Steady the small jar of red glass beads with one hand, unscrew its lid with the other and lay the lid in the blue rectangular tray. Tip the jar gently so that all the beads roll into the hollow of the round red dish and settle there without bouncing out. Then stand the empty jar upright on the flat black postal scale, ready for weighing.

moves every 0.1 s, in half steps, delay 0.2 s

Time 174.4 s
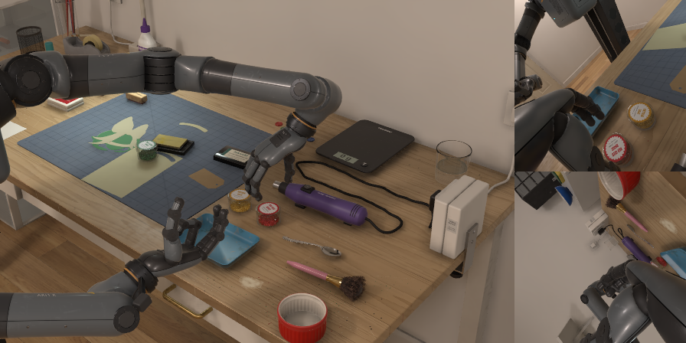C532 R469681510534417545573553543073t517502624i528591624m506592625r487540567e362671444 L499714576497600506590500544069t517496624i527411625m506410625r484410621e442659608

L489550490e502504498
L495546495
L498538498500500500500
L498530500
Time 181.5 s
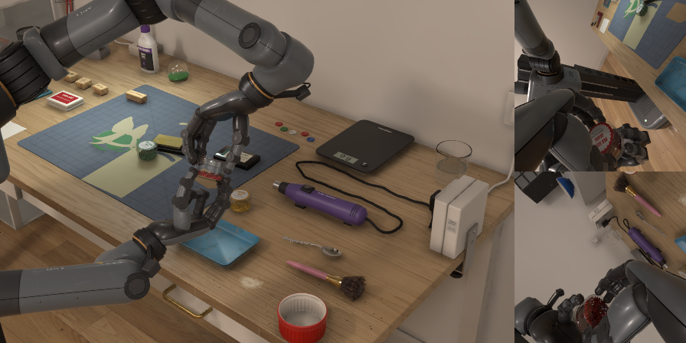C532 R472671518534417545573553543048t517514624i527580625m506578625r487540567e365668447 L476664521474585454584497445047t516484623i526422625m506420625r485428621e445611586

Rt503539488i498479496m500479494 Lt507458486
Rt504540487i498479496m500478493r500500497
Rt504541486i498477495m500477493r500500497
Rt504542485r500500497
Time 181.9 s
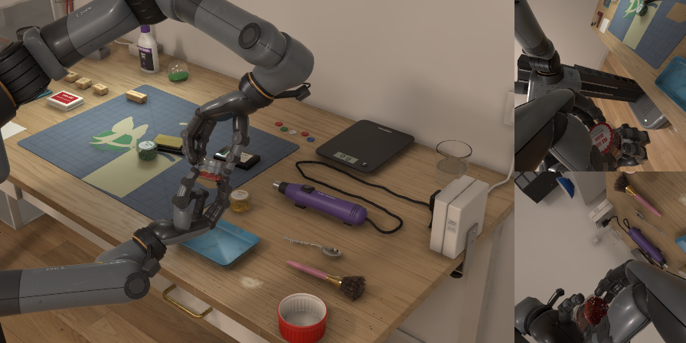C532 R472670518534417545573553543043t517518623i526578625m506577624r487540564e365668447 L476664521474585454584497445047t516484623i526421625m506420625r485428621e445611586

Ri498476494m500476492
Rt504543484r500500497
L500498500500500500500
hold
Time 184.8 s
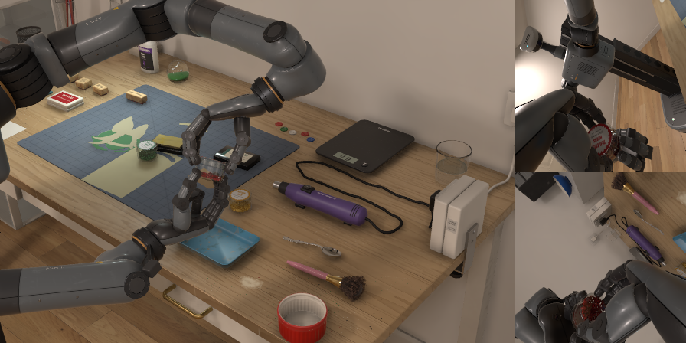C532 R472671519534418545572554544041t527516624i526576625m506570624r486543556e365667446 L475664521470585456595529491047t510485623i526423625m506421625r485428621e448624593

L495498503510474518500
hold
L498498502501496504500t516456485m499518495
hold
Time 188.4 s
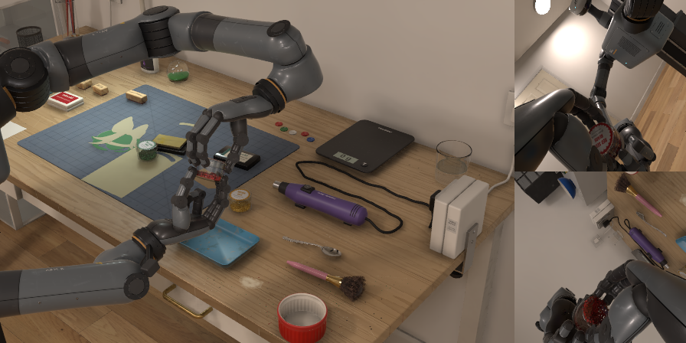C532 R472670518533417545575552541042t514516624i526575625m506574625r486543556e365669447 L475664521467583455579550535047t515485623i526422625m506421625r485428621e446637603

L496498499506482513500
R500502498 L496498497
hold
hold
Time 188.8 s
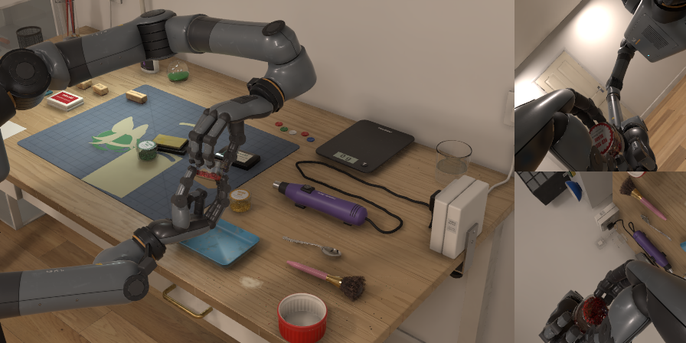C532 R472670518533417545577551538042t514516624i526575625m506573625r486543556e365670447 L475664521466583455568555548047t516485623i526422625m506421625r485428621e444639607

R500500500500502500500
L496496499500500500500
R502502500500502498500 L496498499503492505500e497506508
R502502498498504498500 L496498497505482511500
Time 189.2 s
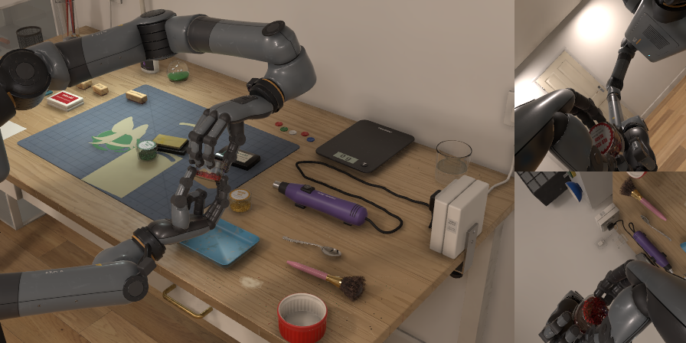C532 R472670518533417545577551537042t514516624i526575625m506573625r486543556e364670447 L475664521466583455568554549047t516485623i526422625m506421625r485428621e444639607

R500502498498508498500 L498498498508474517500e484508524
R500500500499510496500 L496496497511468522500t508457486i498524494e480510529
R500500500497508495500 L496498497513464524500
R502500500497508495500 L496496497513462522500
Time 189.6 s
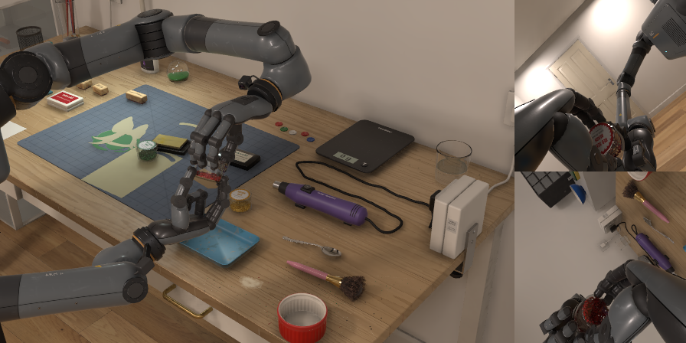C532 R472670518533417544580550533042t514516624i526575625m506573625r486543556e364673448 L475664521465582454551558564047t516485623i526422625m506421625r485428621e441641612

R502500498497510493500 L496496497513464522500
R500502500497510493500 L496498497511464524500
R500502500497508495500 L497498495511464522500
R502502500497508495500 L497498495513462522500e469486530
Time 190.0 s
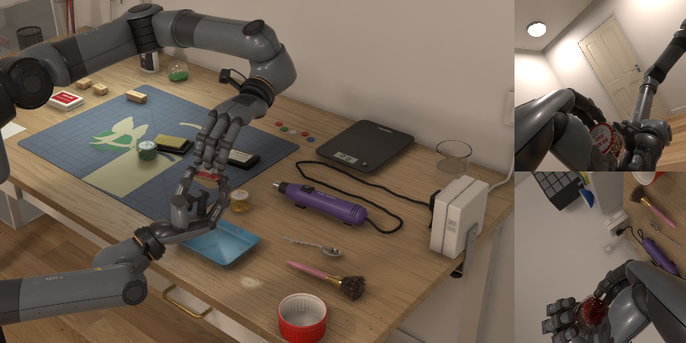C532 R472670518532416544584547527042t514516624i526575625m506573625r486543556e363676449 L475664521464580452520557580047t517485624i526422625m506421625r485428621e435639619

R500500500499510496500 L495496495513462522500e471502530
R500500502497510495500 L495496495513464522500e474516529
R501502504497508495500 L495498495513464522500e474520527
R502502502497508495500 L497498495511464522500e474520525
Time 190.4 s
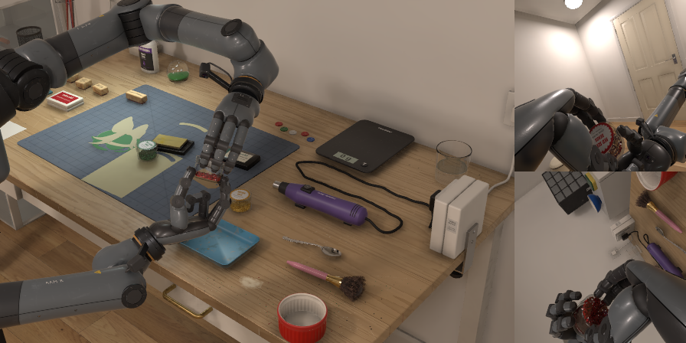C532 R472670517532416544588544520042t515515624i526575625m506573625r486543556e362678450 L475663521464579451487548587047t517485624i526422625m506421625r485428621e428639626

R502500502497510495500 L497496495511462522500e475512523
R501500504497510495500 L497494495513462522500
R499500504497508495500 L495496495513462522500
R500502502497508495500 L495496493511464522500
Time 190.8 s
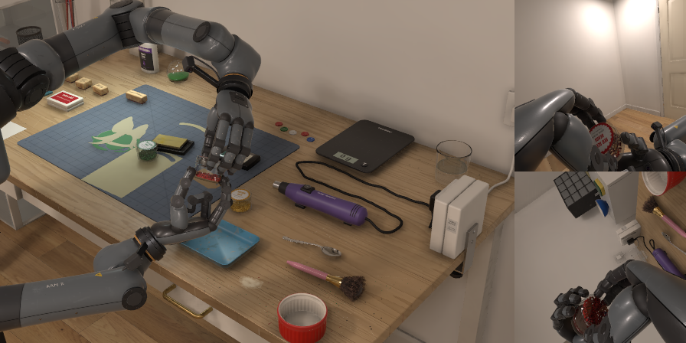C532 R472670517531416544590541514042t515515624i526575625m506572625r486543556e361682452 L475663520464578448455534583047t517485623i526422625m506421625r485428621e423641631

R501502504496508497500 L497498493509468520500
R501502504498506498500 L499498496508474515500
L497496495505486507500
R499500504498502500500
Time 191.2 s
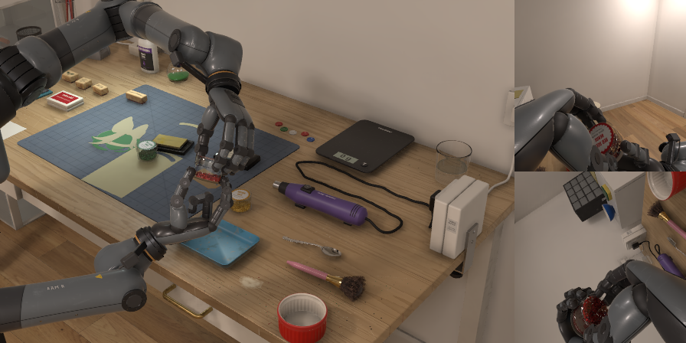C532 R472670517531416544592538508042t516515624i526575625m506572625r486543556e361684454 L475663520465577446432519571047t516485623i526422625m506421625r485428621e419637633

hold
hold
hold
hold
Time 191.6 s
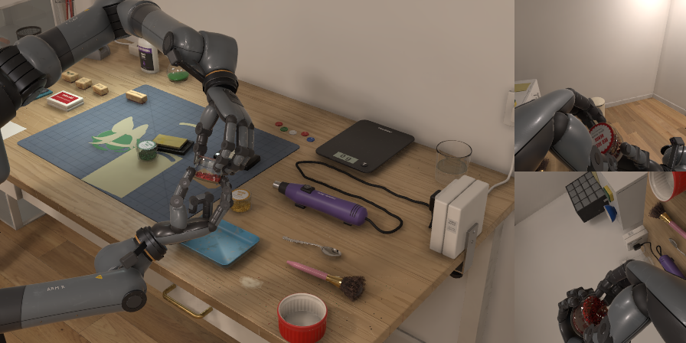C532 R472670517531416544592538507042t516515624i526575625m506572625r486543556e361684454 L475663520466577447431518570047t516485623i526422625m506421625r485428621e419637633

R499500506498502500500 L498498498501490504500
R499502506498504498500 L498500500507480511500
R499500504499506496500 L498500500510472518500e493504507
R499500504497508495500 L498500500513464522500e500510502
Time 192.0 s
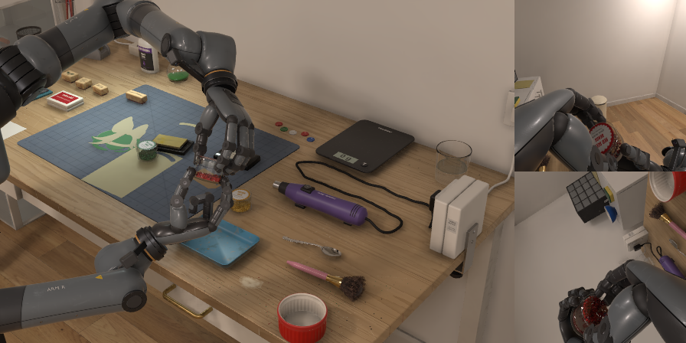C532 R472670517531416544593537506042t516515624i526575625m506572625r486543556e361685454 L475663520466577446425513565047t517485623i526422625m506421625r485428621e418636633

R499500504497510495500 L498500500515462522500
R500500502497510495500 L498500500513462522500
R500498500497508493500 L498500500513460522500e509496491
R500498500497508493500 L498500500515460522500
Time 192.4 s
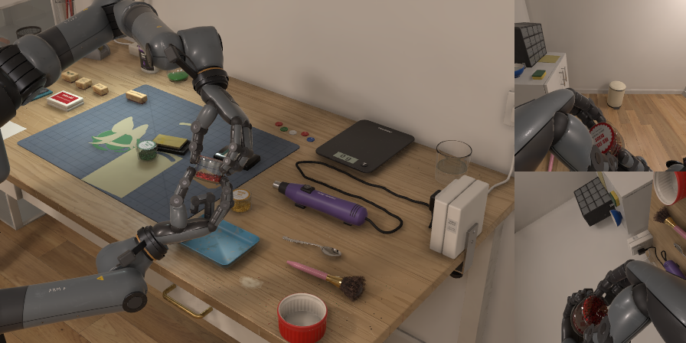C532 R472671518531416544594534499042t516516624i526575625m506573625r486543556e360687457 L475663521468577444410493542047t517485624i526422625m506421624r485428621e418636633

R500498502497510495500 L500500500515462522500
R500498502497510495500 L500500498515462524500
R500498500497508493500 L498498498515462524500
R500498500497508493500 L498498498515462522500
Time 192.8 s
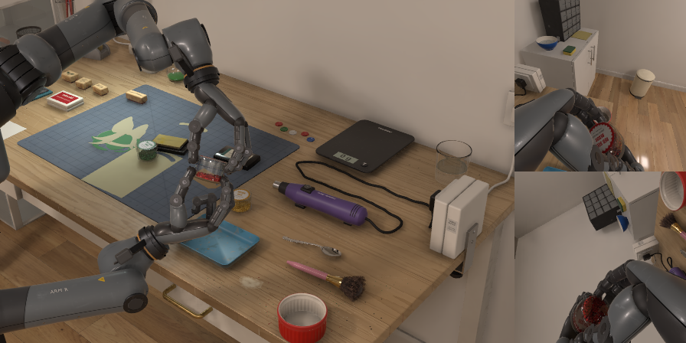C532 R473671518531416544595531492042t516516624i526575625m506573625r486543556e360689459 L476663521471577443405473512047t518485624i526422625m506421624r485428621e421633631

R500498502497508493500 L498500500515462522500
R498498502497508493500 L498500500515462524500
R498498500497508493500 L500500498515462524500
R500498500497508493500 L500500498515462524500
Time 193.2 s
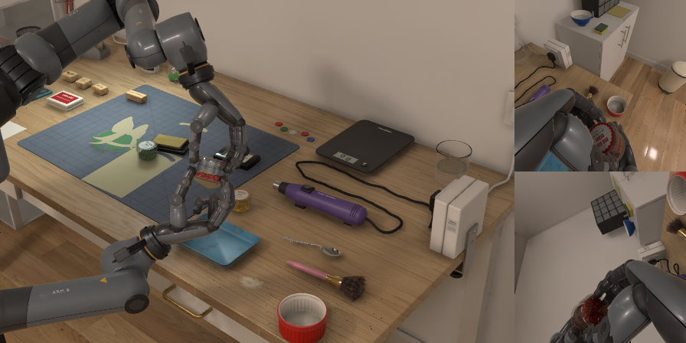C532 R473670518530415544595526485042t516516624i526575625m506573625r486543556e360690462 L475663521474578443412456480047t518485624i526422625m506421624r485428621e425626625

R500498502497508493500 L500500498515462524500
R498498502497508493500 L500500500515464524500
R498498502497508493500 L500500500513468520500
R500498502499506496500e508494503 L500498498512474516500
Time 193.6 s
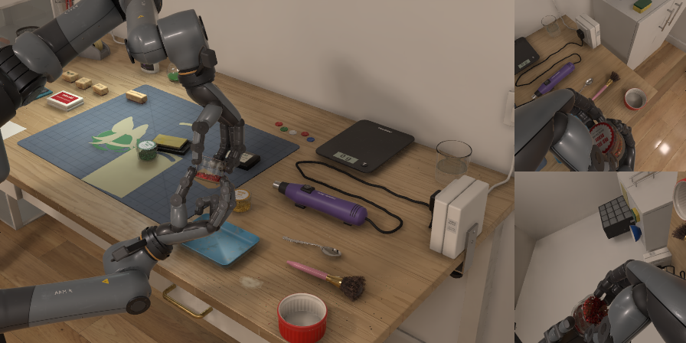C532 R473671517530415544595522478042t515516624i526575625m506573625r486543556e360691464 L476663521475579444431445452047t518485624i526422625m506421624r485428621e429619617

L502496500507486509500
R498498500498500498500 L502494502501496504500
R498498502 L503492505
L503492507
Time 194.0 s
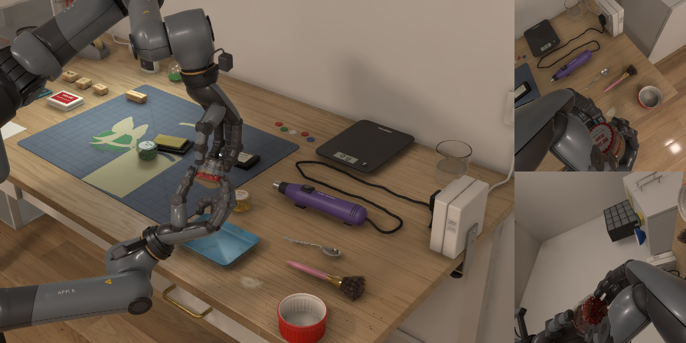C532 R473670517529415544595520475042t515516624i526575625m506573625r486543556e361691465 L476663521476580445443443441047t518485624i526422625m506421624r485428621e430616613

L504494503
L502496500
hold
hold
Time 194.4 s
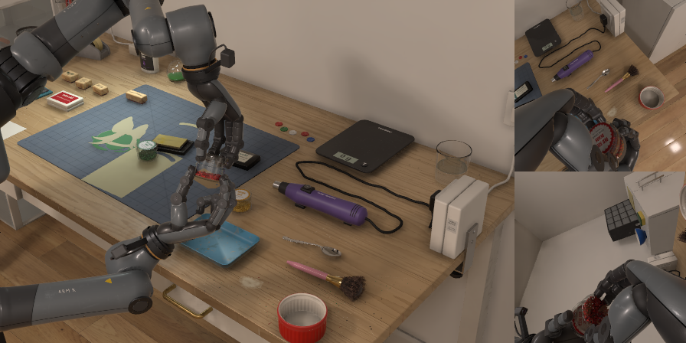C532 R473670518529415545595519475042t515516624i526575625m506573625r486543556e361690465 L476662522476580445443442441047t518485624i526422625m506421624r485428621e430616614

Lt503464490i499521496m499515496
Lt502469493i499518497m499513497
hold
hold
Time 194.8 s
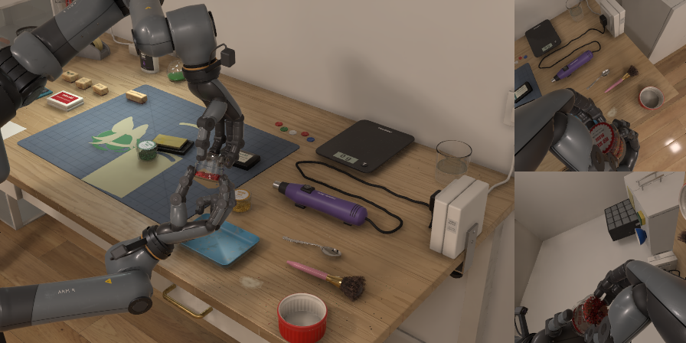C532 R472670518529415545595519475042t515516624i526575625m506573625r486543556e361690465 L476661522476580445443443441047t518485624i526422625m506421624r485428621e430616614

R497506495 L503492507t503466491i499519496m499513496
R495512493 L508484513500502498500t504462489i499521495m499515495
R495514491e501496494 L515494522501512492500t505459487i498523494m500516495
R495512491e503492492 L522514531500524484500t505457486i498525494
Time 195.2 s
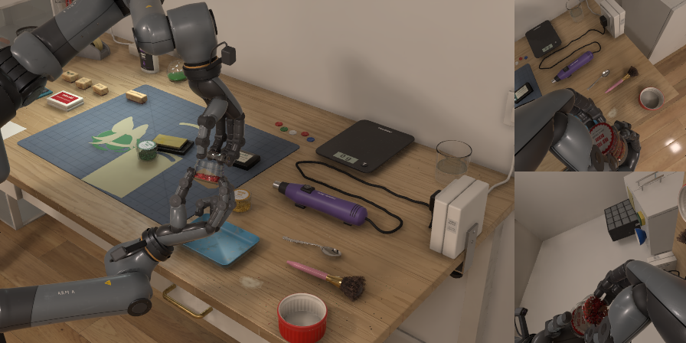C532 R472672517529415545595519475042t515516624i526575625m506573625r486543556e361691464 L477660523476580446442443442047t517485624i526422625m506421624r485428621e430616614

Re501496494 L529550540500538474500i498524494
L530578545501550466500
L524594544501558462500
L516600543504564460500
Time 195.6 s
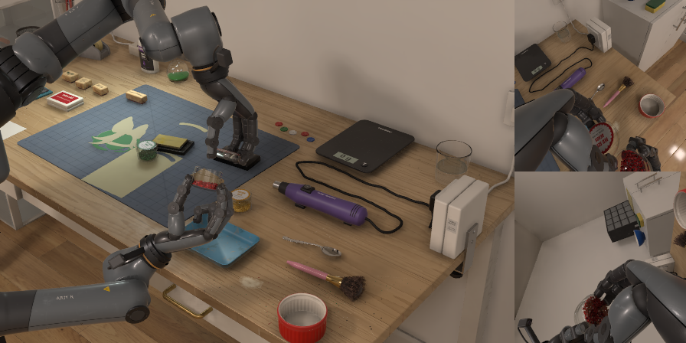C532 R471673516529415545595519475042t515516624i526575625m506573625r486543556e361690463 L483670532477585453419457461047t517485624i526422625m506421624r485428621e426625623

L504602541506570460500e454576556
L494602540505576462500e451580548
L483600536507580465500e448570541
L471600536511580467500e449560531
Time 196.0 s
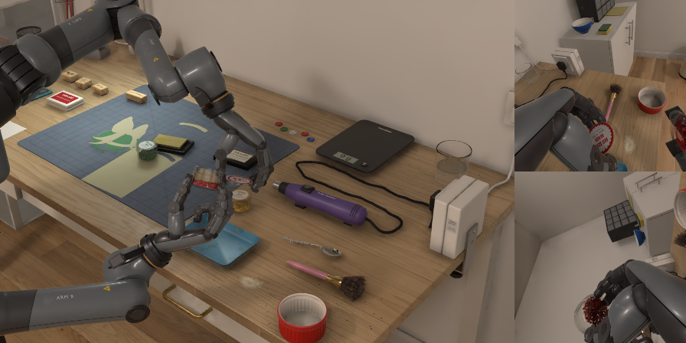C532 R471673516529415545595519475042t515516624i526575625m506573625r486543556e361690463 L485692542482593468402484509047t517485624i526422625m506421624r485428621e417641635

L455594532514580472500e452548525
L445588529516580476500e457546518
L446580523515570482500
L453568516512556486500
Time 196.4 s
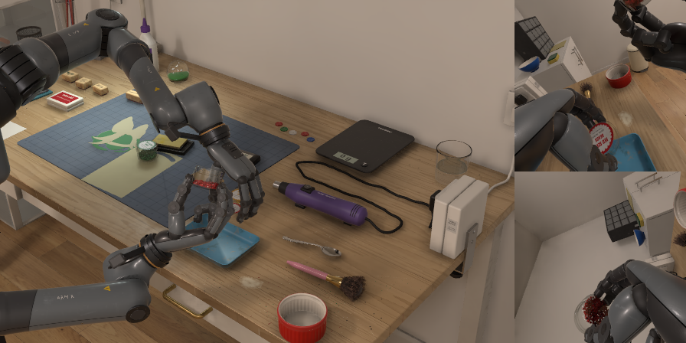C532 R471673516529415545595519475042t515516624i526575625m506573625r486543556e361690463 L477714550489599487424500564047t517485624i526422625m506421624r485428621e407652641

L468558510507534491500
L485546506503516496500
L496538501502506500500
L500534500
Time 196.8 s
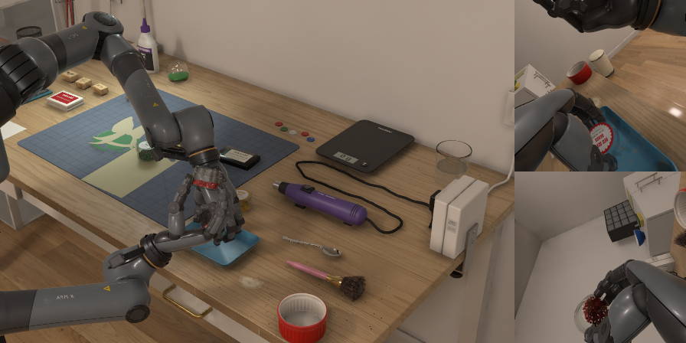C532 R471673516529415545595519475042t515516624i526575625m506573625r486543556e361690463 L470727552495600496445501584047t517485624i526422625m506421624r485428621e406652641

L500526500
L498518500
L498510502
hold
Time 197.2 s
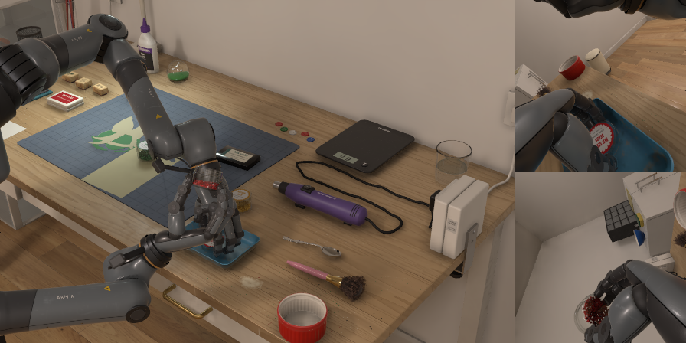C532 R471673516529415545595519475042t515516624i526575625m506573625r486543556e361690463 L470732552495600496446500584047t517485624i526422625m506422623r485428621e407654640

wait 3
Lt503477496i499512498m500508499
Lt500501500i500501500m500501500
Li500499500m500499500r500499500
Lt500501500i500498500m500498500r500498500
Lt500501500i500498500m500497500r500497500
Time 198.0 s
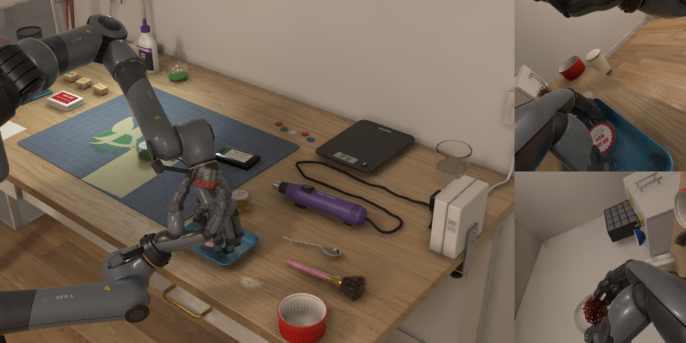C532 R471673516529415545595519475042t515516624i526575625m506573625r486543556e361690463 L470732552495600496446501584049t517487624i526422625m506421623r485428621e407654640

L500508502t500502500i500497500m500497501r500496500
Lt500509500i501491500m500490501r499487500
Li501489500m500488502
Li501490500m500486502
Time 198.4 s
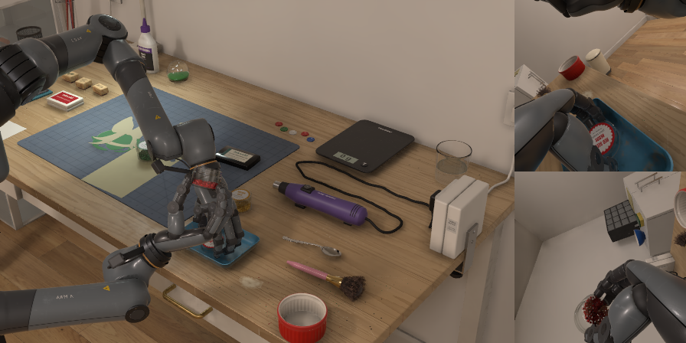C532 R471673516529415545595519475042t515516624i526575625m506573625r486543556e361690463 L470732552495600496446500584052t517489623i527419625m506420623r485425621e407654640

Li500498500m500487502
L500502502t500498500i500504500m500488502
L500492502t500496500m500490501
L500476500
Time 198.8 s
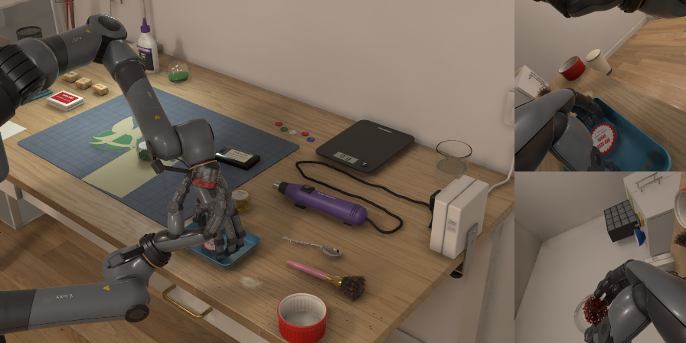C532 R471673516529415545595519475042t515516624i526575625m506573625r486543556e361690463 L470732552495600496446501584071t516497624i528410625m506410624r484414621e407654640

L500454498m500503500
L498438500m500509500e481508507
L498430500m500511500e477516509
L500432500m500508500e483512506
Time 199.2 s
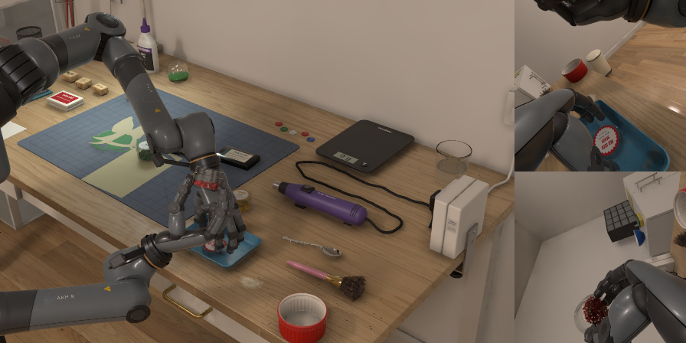C532 R472673516529415545595519475042t515516624i526575625m506573625r486543556e361690463 L470725552494600496445500584068t517493624i527414625m506404625r484414621e404653641

L500446500e488520502
L500466498e492522501
L500486500e498514498
Le500502500
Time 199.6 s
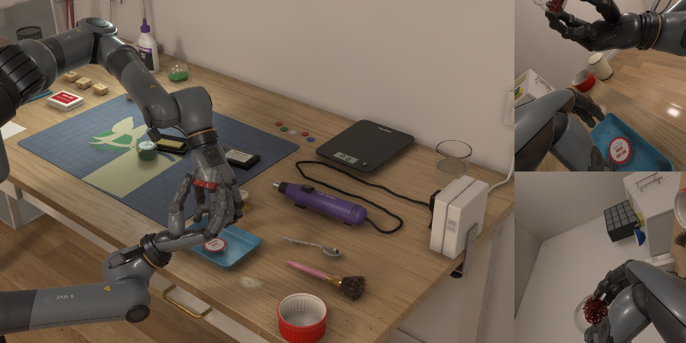C532 R471673516529415545595519475042t515516624i526575625m506573625r486543556e361690463 L470712552494600496445500584063t517493624i527414625m506413625r484414621e401658642

L500500500
hold
Li500499500m500501499
Lt500505501i500495501m500512496r501506499
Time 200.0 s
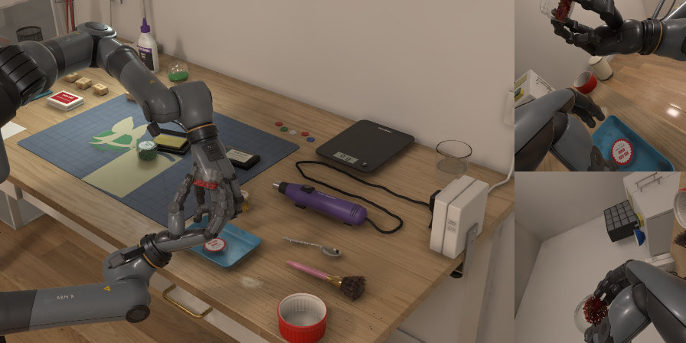C532 R471673516529415545595519475042t515516624i526575625m506573625r486543556e361690463 L470711552494600496445500584063t517493624i527414625m506414625r484414621e401658642

Lt500512500i501488500m500530482r502527489
Lt500517499i501484499m500537464r503544467
Lt500515498i501486498m500529461r502538451
Lm500514471r501519458
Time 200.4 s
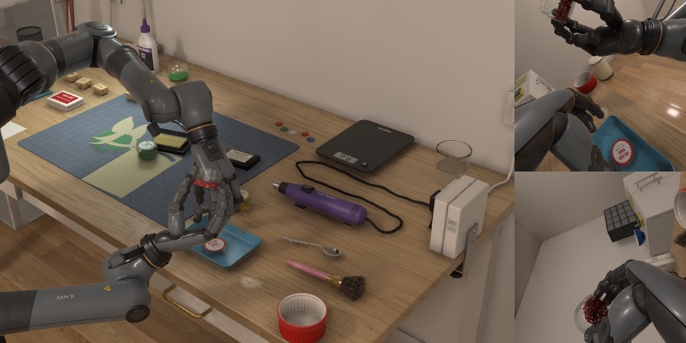C532 R471673516529415545595519475042t515516624i526575625m506573625r486543556e361690463 L470711552494600496445500584064t516503624i528403625m506442608r486440610e401658642

Lr500504476
Lm500502493
Lm500501495
R501496494504504503500 L503492492497494504500t500496501i499505501r500500499
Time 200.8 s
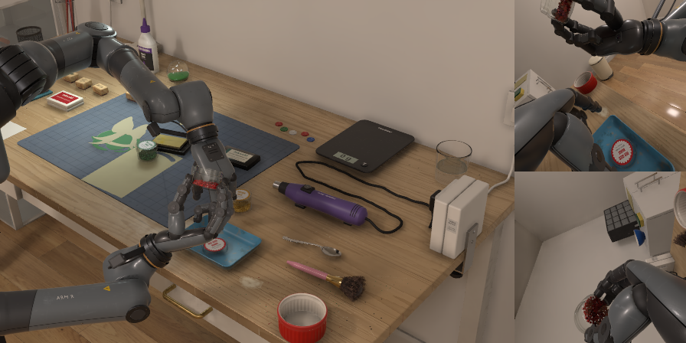C532 R471673516529415545595519475042t515516624i526575625m506573625r486543556e361690463 L470711552494600496445500584070t516512622i529394624m506456579r487460568e401658642

R502490484509512505500 L507474481493482509500t501490502i499511502m500500498
R504482472515522508500e484522512 L513454467490468517500t501490501i499511501
R508474461522532513500e485522520 L517434452484454524500i499510500
R511468453528538516500e490522529 L521422440480444529500t500496500i500503500
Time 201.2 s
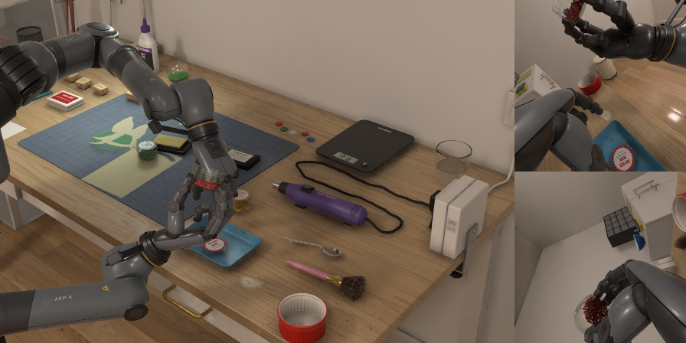C532 R472671512536414536592525468042t515516624i526575625m506573625r486543556e359693464 L471705548488599490434499576057t517504624i528404625m506456575r487460567e404658641

R511466451528540516500e497518536 L521418438477440533500
R513464449528542518500e507508539 L521416438477440533500t500488501i500509501m500500499r500500499
R513464451530542518500e518494541 L521416436479440533500t500497500i500502500m500499500r500499500
R512472459526536516500e523486536 L521416438479438533500t500490500i500509500m500500499r500500499
